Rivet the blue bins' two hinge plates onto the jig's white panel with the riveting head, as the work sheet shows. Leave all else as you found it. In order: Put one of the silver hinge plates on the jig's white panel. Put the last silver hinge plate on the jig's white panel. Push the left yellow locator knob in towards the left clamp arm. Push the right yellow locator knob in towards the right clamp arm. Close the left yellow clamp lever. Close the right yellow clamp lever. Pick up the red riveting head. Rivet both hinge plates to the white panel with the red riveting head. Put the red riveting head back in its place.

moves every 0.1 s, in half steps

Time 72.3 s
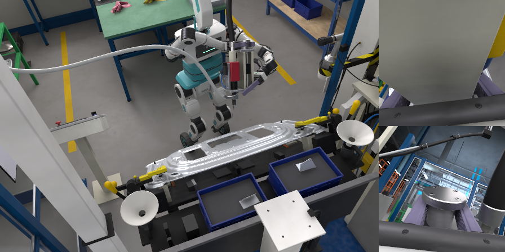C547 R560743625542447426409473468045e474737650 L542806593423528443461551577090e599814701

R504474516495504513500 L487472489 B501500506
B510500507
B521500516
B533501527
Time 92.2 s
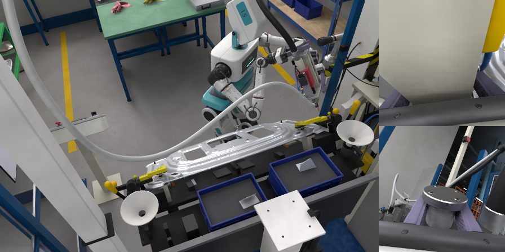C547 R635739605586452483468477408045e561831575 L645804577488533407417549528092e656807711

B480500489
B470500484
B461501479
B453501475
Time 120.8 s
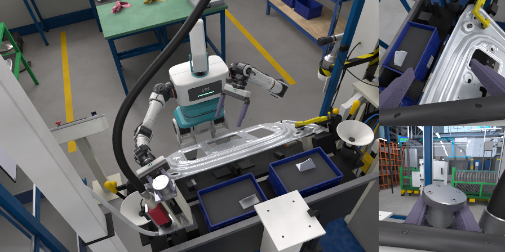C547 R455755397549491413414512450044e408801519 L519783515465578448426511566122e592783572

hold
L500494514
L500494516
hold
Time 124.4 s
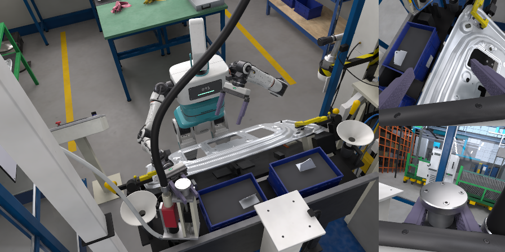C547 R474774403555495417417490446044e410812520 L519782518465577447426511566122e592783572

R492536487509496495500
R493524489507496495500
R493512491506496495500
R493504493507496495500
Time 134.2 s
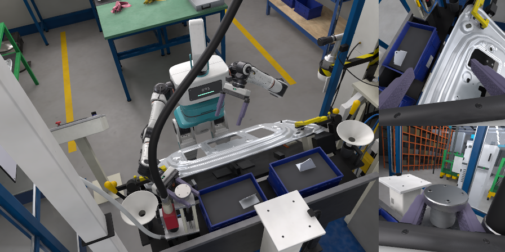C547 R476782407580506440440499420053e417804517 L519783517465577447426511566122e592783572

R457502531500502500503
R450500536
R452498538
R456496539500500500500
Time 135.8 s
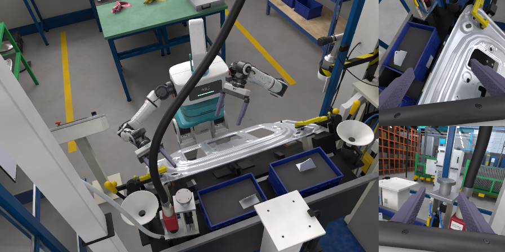C547 R448775439560500420420500440070e376822543 L518782517465577447426511566122e592783572

hold
hold
hold
hold
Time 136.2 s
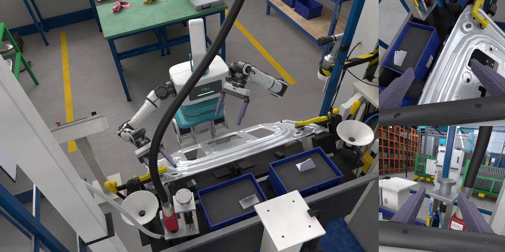C547 R448775439560500420420500440070e376822543 L518782517465577447426511566122e592783572

hold
hold
hold
hold
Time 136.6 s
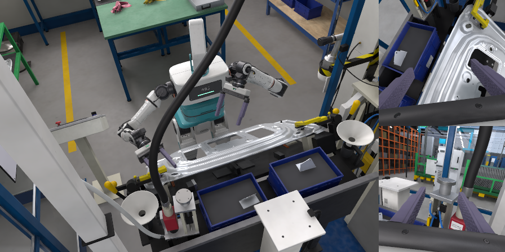C547 R448775439560500420420500440070e376822543 L518782517465577447426511566122e592783572

hold
hold
hold
hold
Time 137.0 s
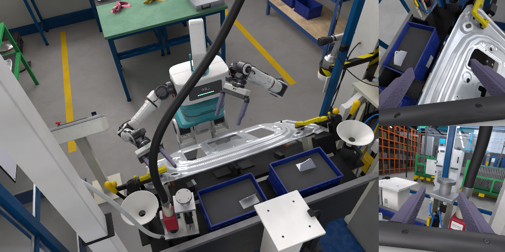C547 R448775439560500420420500440070e376822543 L518782517465577447426511566122e592783572

done
